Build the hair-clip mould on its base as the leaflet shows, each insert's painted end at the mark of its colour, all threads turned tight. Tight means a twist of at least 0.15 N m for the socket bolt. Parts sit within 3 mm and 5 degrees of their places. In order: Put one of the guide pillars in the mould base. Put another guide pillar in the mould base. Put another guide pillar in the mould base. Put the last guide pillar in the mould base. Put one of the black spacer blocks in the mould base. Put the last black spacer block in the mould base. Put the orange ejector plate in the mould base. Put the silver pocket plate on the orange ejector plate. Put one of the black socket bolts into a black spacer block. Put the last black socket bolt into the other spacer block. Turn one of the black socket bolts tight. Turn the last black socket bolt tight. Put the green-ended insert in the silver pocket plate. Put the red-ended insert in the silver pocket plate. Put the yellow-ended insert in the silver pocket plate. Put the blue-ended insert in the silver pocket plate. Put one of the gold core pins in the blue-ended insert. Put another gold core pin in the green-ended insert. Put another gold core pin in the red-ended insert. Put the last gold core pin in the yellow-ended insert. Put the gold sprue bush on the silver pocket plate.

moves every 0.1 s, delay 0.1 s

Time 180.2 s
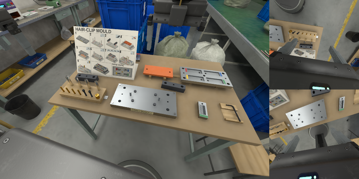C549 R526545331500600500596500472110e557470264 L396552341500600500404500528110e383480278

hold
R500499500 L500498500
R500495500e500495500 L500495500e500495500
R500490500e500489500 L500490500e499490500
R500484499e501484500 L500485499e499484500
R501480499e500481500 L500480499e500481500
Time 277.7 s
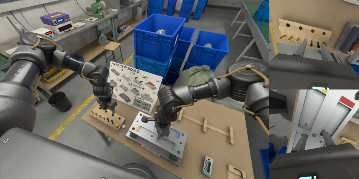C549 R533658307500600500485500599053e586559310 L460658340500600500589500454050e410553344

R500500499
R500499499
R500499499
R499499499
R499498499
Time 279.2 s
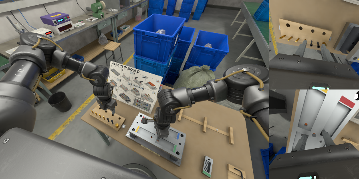C549 R533661307500600500485500599053e585562310 L460658340500600500589500454050e410553344

R499495499
R500500499
R500506498
R500509498
R499508499
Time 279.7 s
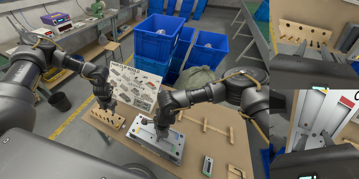C549 R533665307500600500485500599053e585565310 L460658340500600500589500454050e409553344

R499508499
R500507498
R500503498
hold
hold
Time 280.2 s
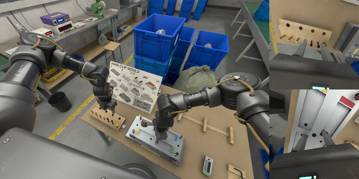C549 R533670307500600500485500599053e585569309 L460658340500600500589500454050e409553345

R500494499
hold
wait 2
R499499499500500500511 L490499501500495500478
R499497499 L479499503500489500500
R499487499 L471499505500485500500
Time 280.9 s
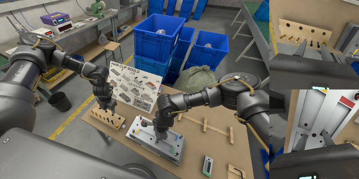C549 R533670307500600500485500599054e584569310 L457658341500600500591500458050e405553343

R500476497 L470499506500484500500
R506473486 L472499507500484500500
R512476474 L477498505500487500500
R516485464 L487498502500493500500
R517492460
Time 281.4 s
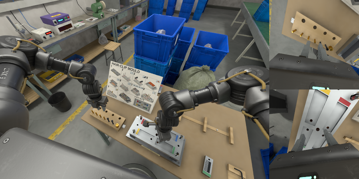C549 R536659300500600500485500599064e590561310 L444657343500600500598500482028e393553337

R516497462e506501498
R513498469e502500499
R507498482
R503499493
hold
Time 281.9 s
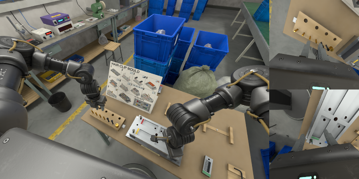C549 R542657285500600500485500599064e591562309 L443657343500600500599500483028e393553338

hold
hold
hold
L500500501
R500500500
hold
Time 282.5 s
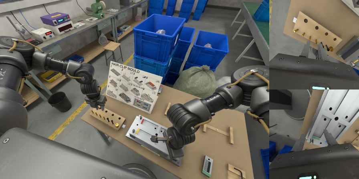C549 R542657285500600500485500599064e591562309 L443657344500600500599500483028e393553338

hold
R500500500 B497500495
B487500482
L501499500 B473501464
R501499496501501500500 B461502447
L502496495 B453503437
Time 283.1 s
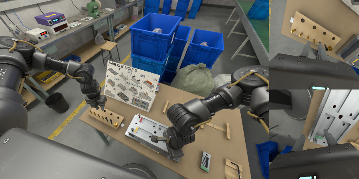C550 R542658284500600499485501599064e593562302 L444658343501600499599499483028e396553336

B452503436
B455502441
B464502453
B478501471
B491500488
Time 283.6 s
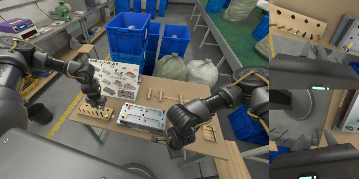C549 R542657286500600501486499599064e592562309 L444657344500600500599500483028e394553339

R500501504 L499502503
hold
hold
hold
hold
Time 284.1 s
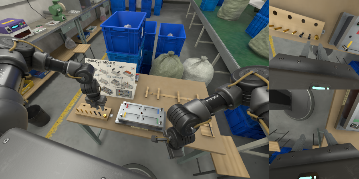C550 R542658285500600500486500599064e591562308 L443657344500600500599500483028e393553337

hold
hold
hold
hold
L495504500500495500500
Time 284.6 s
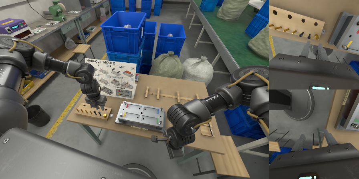C549 R542658285500600500486500599064e591562309 L443657344500600500599500483028e393553337

L491508501500490500500
L487512502500487500500
L487514502500486500500
L490518502500490500500
L495519501500495500500
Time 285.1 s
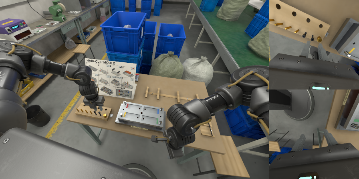C549 R542657285500600500486500599064e591562309 L438663345500600500600500502028e390558335

L499512500
L500504499
hold
hold
L500507500
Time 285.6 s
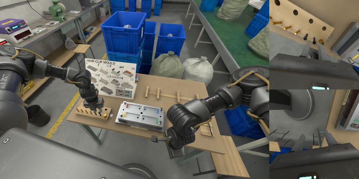C549 R542657285500600500486500599064e591562309 L437667345500600500600500504028e390560335

L501513500
L501515500e501514499
L500510500e498513497
L499506500
hold
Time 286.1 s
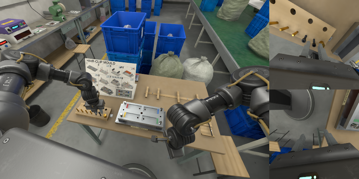C549 R542658285500600500486500599064e591562309 L437672345500600499600500504028e390565335

hold
hold
L501499500500499500472
hold
hold
hold
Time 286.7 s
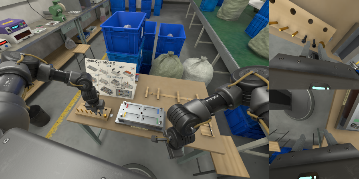C549 R542658285500600500486500599064e591562309 L438673345500600500600500505020e390565335

hold
hold
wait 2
L500494499
L500488499
L500483500
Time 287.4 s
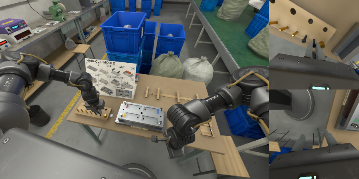C549 R542658285500600500486500599064e591562309 L438671345500600500600500505012e390564334

L500479500
L502469500
L507460499500497500500
L522460498500489501500
Re500500500 L538465496500481501500e530479518
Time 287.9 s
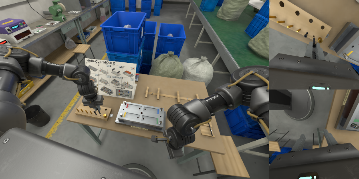C549 R542657285500600500486500599064e591562309 L440656345501600500600499508012e389555335

L550473496500476501500e543484523
Re499500500 L555479496499474500500e549488523
L557485495499472500500e553491521
L557487495500471500500
L557490495500471500500
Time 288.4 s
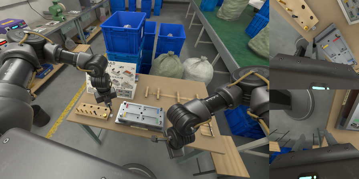C549 R542658285500600500486500599064e591562309 L466644343500600500586500551012e414549346

L559494494500471499500e560494510
L560496495500470499500e562490506
L560495496500470500500e560492503
L559495495500470500500
L558495494500471500500e555497496
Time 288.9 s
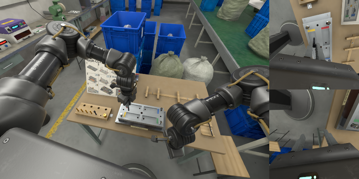C549 R542658285500600500486500599064e591562309 L496641341500600500549500587012e445546349

L558497494500471499500e557494491
L558495496501471499500e555496488
L558495495500471500500e552501486
L558497495500471500500e556499480
L555506495500473500500e552504479
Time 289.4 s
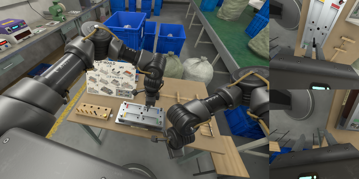C549 R542658285500600500486500599064e591562309 L527639338500600499499501600012e474545343

L549515496501476499500e545515479
L531525498501484499500e529523486
L512529499
L501519501
L498508501500500500500
